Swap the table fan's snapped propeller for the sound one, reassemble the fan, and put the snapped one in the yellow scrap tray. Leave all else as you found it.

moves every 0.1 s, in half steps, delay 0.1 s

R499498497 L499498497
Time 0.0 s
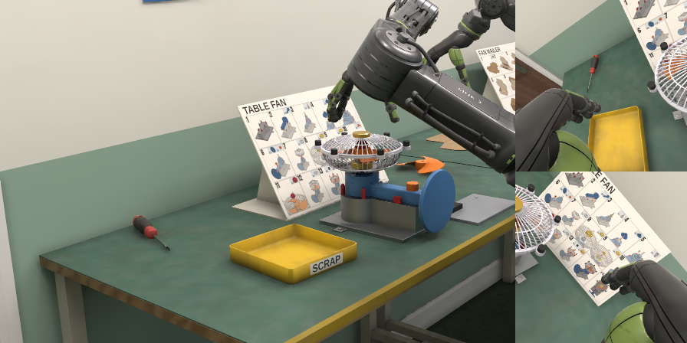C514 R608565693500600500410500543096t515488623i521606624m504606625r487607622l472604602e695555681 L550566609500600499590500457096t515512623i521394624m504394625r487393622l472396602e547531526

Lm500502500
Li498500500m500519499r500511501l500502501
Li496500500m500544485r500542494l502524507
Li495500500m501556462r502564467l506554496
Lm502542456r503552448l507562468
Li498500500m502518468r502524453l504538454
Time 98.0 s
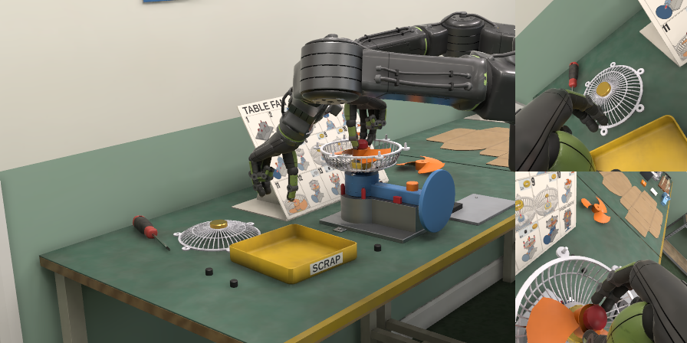C514 R554589659500600500559500581029t515524624i524569625m506568625r490541566l479539560e611532660 L506604612500600500573500432055t515488624i524419625m506419625r490459566l479461559e528531522

R503498499500496500500t500504500i500496500m500499500
R503498499500486500500t500501500i500493500
R503498499500472500500t500503499i500498499m500498499
R505498499500450500500t500509498i499495499m500494498r500500499l500500499
R505498499499432502500t500515497i498494498m500493498r500500497l500500497
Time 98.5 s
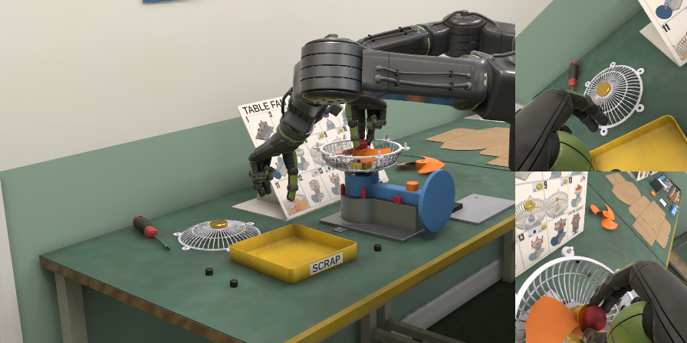C514 R554589659501600501545499589024t516526625i524566626m506566625r490541566l479539560e614531664 L506604612500600500573500432055t515488624i524419625m506419625r490459566l479461559e528531522

R504498500497414501500t500514497i499493498l501500497
R506498501498400499500r500500497
R506498501500396500500t500513496i499492498m500494498r500500497l501501497
R504498500500396500500t500515495i498491497m500493497
R504498500498396499500t500517495m500492497r499500497
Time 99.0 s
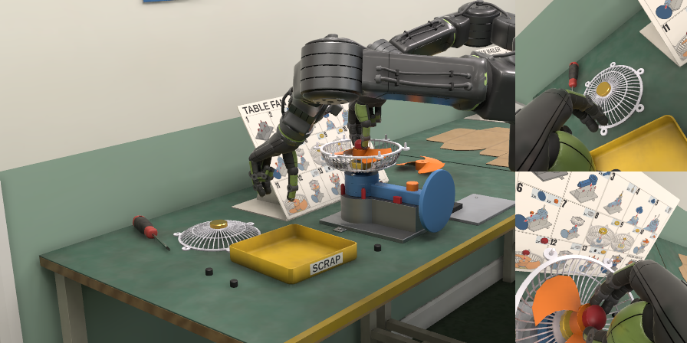C514 R554588659500600501460500591022t516528625i524566626m506565625r491540562l480539556e630527680 L506604612500600500574500432055t515488624i524419625m506419625r490459566l479461559e528531522

R504498500497396501500i498490497r499500497l500500498
R504498500497398501500l500500498e571514545
R504498500497402501500r500501497l500500498
R503498502499412502500
R503498502497422501500t499517495r500501498l500501499
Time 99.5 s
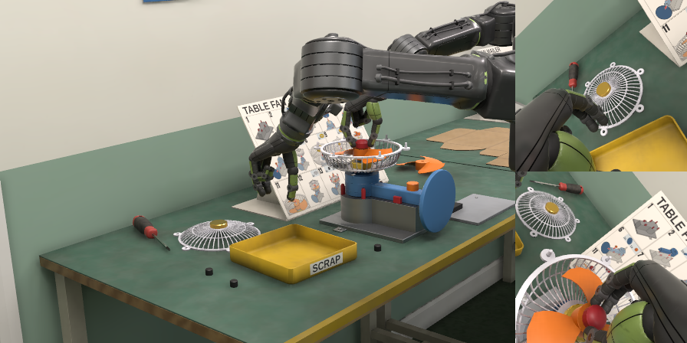C514 R555588659501600501402500520022t516528624i523566625m506564625r490541558l479540553e647531691 L506604612500600500573500432055t515488624i524419625m506419625r490459566l479461559e528531521

R503498502498424499500
R501498503498424499500
R501498503497426501500r500501499l500501499
R502498501497424501500
R502498501498416499500
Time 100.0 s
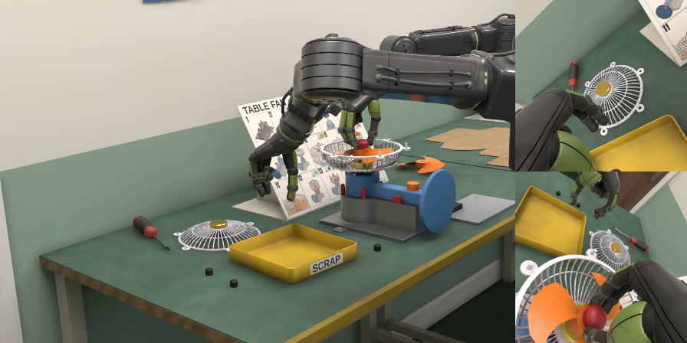C514 R554588660500600501413500450022t516528624i523566625m506564625r490542557l478541551e646541692 L506604612500600500574500432055t515488624i524419625m506419625r490459566l479461559e528531521

R502498501500410500500
R502498501500402500500
R502498501500400500500
R502498501500406500500
R502498501500418500500
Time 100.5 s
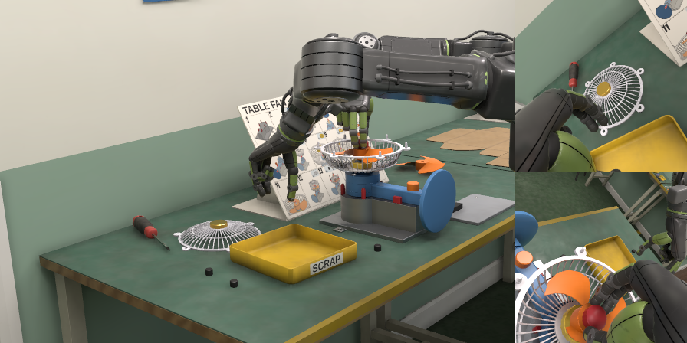C514 R554588660500600500483500401022t516528624i523566625m506564625r490542556l478542551e626546679 L506604612500600500574500432055t515488624i524419625m506419625r490459566l479461559e528531521

R502498501503438499500
R503498499503456499500e451478447
R503496502503476499500
R503496502
hold
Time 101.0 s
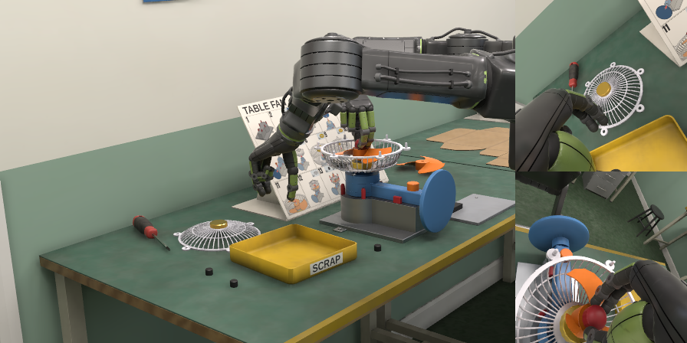C514 R554588660500600500527499404022t516528624i523566625m506565625r490542556l478542551e616543668 L506604612500600500573500432055t515488624i524419625m506419625r490459566l479461559e528531522

hold
R504496500502506501500t498514496i499492498m499493497r500501499
R504494500502514501500t499505499i500497499m500497499r500501500
R506494501500526500500t500499500i500501500m500501500r500499500
R504494500500542500500t501497500i500503500m501503500r500499500
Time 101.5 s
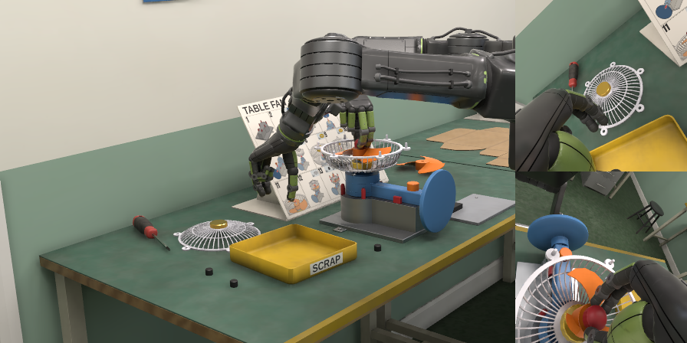C514 R554588660500600501519501402023t515527625i524566625m506565625r490543556l478542551e619544672 L506604612500600500573500432055t515488624i524419625m506419625r490459566l479461559e528531522

R504494500500562500500t501496500i500505500m500505500e561502558
R505496499501578503500t501494500i500507500m500507500r500499502l500499501
R507498500501590503500i500505500r500499506l501498505
R505498499499596502500t500497500i500502500m500503500r500499505l500499504e581490551
R505500499499596502500l500499503
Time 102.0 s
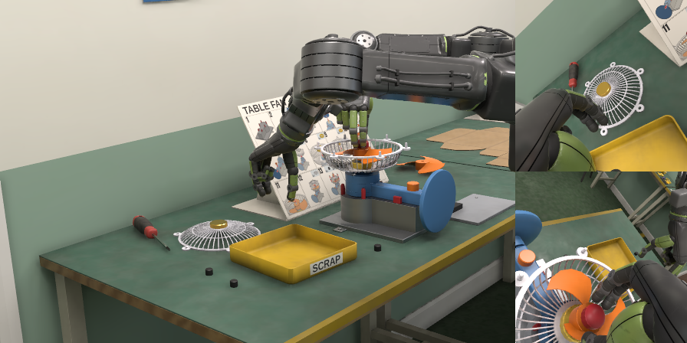C514 R554588660500600501452501412037t516521625i524573625m506573626r490541560l479540554e639543689 L506603612500600500573500432055t515488624i524419625m506419625r490459566l479461559e528531521

R504498498499590502500r500500502l500500502e557454525
R504498498499582502500r500500502
R503498499499576502500t500501500
R503498499500572500500r500500502l500500502
R503498499500572500500r500500502
